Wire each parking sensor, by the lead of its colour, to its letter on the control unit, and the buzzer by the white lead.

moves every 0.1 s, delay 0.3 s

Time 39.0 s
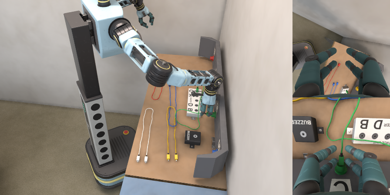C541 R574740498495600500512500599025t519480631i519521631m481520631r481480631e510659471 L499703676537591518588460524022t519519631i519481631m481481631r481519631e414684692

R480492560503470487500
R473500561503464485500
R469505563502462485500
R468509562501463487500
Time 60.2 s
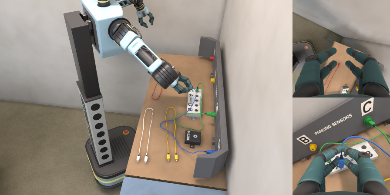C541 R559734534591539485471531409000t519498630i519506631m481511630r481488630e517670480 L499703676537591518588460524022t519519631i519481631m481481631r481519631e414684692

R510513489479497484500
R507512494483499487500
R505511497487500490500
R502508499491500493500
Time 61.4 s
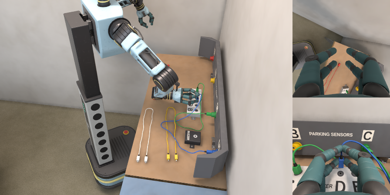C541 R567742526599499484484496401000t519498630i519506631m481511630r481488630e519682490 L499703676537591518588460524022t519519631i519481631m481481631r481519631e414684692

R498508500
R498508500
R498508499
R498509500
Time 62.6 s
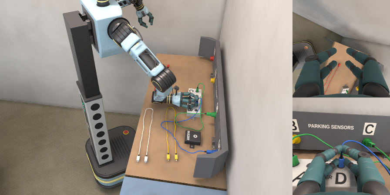C541 R566749527599497484484495401000t519498630i519506631m481511630r481489630e518687494 L498703677537591518588459524022t519519631i519481631m481481631r481519631e414684692

R500502499
R500500499
R500498499
hold
hold
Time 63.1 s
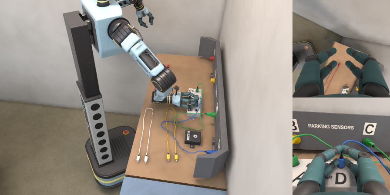C541 R566748527599498484484495401000t519498630i519506631m481511630r481489630e518686493 L499703677537591518588460524022t519519631i519481631m481481631r481519631e414684692

hold
Rt499533472i500453451m500454457r500546458
Rt499524482i500461467m500462471r500538472
R499500500t500502495i500487490m500485491r500515492
R497499500t500485500i500510499m500505500r500495500
R492498501501500501500t500485501i500514500m500508501r500492501
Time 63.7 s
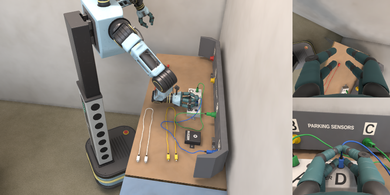C541 R566748527599499484484495401000t519498630i519506631m481511630r481488630e518686493 L499703677537591518588460524022t519519631i519481631m481481631r481519631e414684692

R484495502503500502500i500517501m500508501r500492501
R472489503511499508500i500511501
R462484503519498514500i500503501m500502501r500498501
R457480503525499519500
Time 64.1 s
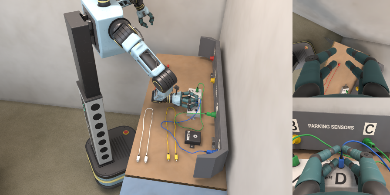C541 R565748527599499484484495401013t519485630i519514630m481516631r481484630e518686492 L499703676537591518588460524022t519519631i519481631m481481631r481519631e414684692

R460478506527500520500m500499500r500501500
R477474517520501515500i500499500
R495472531513501509500
R504475546511501506500e514502514
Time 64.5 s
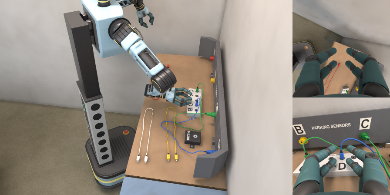C541 R552743528597521488484515402022t519481631i519520631m481520632r481480631e515677481 L499703676537591518588460524022t519519631i519481631m481481631r481519631e414684692

R504482556515502508500
R500489561522505512500
R497494563528508516500
R493497563531509518500
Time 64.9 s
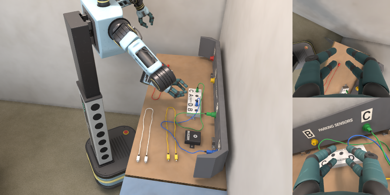C541 R549734540593535491480530407022t519481631i519519631m481519631r481481631e518675484 L499703676537591518588460524022t519519631i519481631m481481631r481519631e414684692

R491500563530510519500
R489503562528511519500
R487505562526512519500
R485507561525513519500
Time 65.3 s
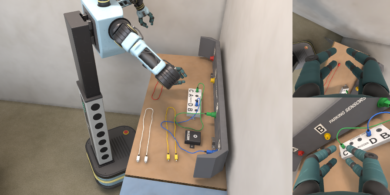C541 R548733562583555498463553424022t519481631i519519631m481519631r481481631e523682495 L499703677537591518588460524022t519519631i519481631m481481631r481519631e414684692

R483508561524514520500
R482510559524515520500
R480511558523516521500
R478513557522517522500
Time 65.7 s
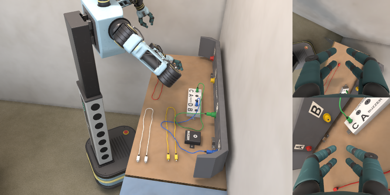C541 R543735585568573506439561450022t519481631i519519631m481519631r481481631e523690509 L499703677537591518588460524022t519519631i519481631m481481631r481519631e414684692

R476515555521518524500
R474518551521520525500
R473519545520521526500
R474519535517520524500
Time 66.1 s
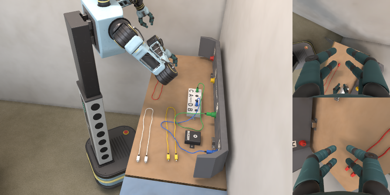C541 R535740606549586515416551480022t519481631i519519631m481519631r481481631e519698524 L499703677537591518588460524022t519519631i519481631m481481631r481519631e414684692

R477517525514517521500
R482513515510513517500
R488510508507509512500
R493505503504505507500
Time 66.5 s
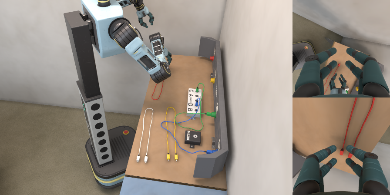C541 R526746621528593524404527509022t519481631i519519631m481519631r481481631e513703531 L499703677537591518588460524022t519519631i519481631m481481631r481519631e414684692

R497503500
hold
hold
hold
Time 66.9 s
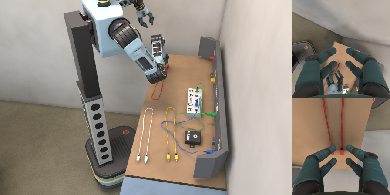C541 R521750625515594531403508523022t519481631i519519631m481519631r481481631e509706532 L499703677537591518588460524022t519519631i519481631m481481631r481519631e414684692

hold
hold
R500499498
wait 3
R500500499496500502500
R500500501491500505500
R502503505486501508500
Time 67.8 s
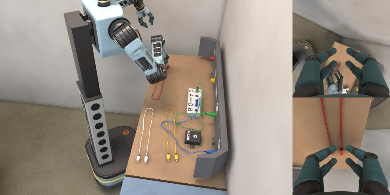C541 R521750625515594531403508523022t519481631i519519631m481519631r481481631e509706532 L499703677537591518588460524022t519519631i519481631m481481631r481519631e414684692

R504507508483501509500
R505512510482501509500
R505516510483500508500
R503519507488500506500
